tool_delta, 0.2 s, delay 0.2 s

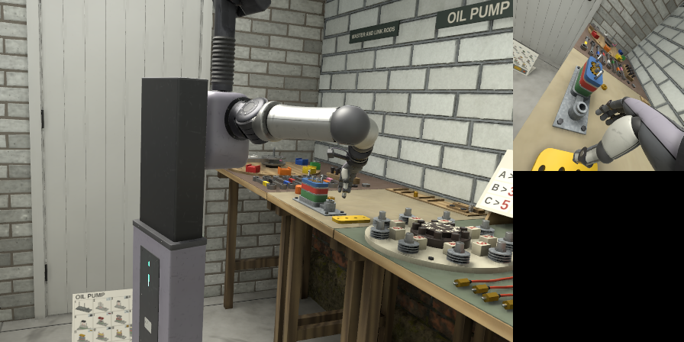R 287 272 1360, -11 99 1, 9 0 100, 63, tips 13 1 105, 18 77 105, 3 77 105, -11 77 102. Base. Camera 1203, 1 16 99, 100 -6 0

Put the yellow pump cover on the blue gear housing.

R475461528504500458501t500500500i500500500m500501500r500500500
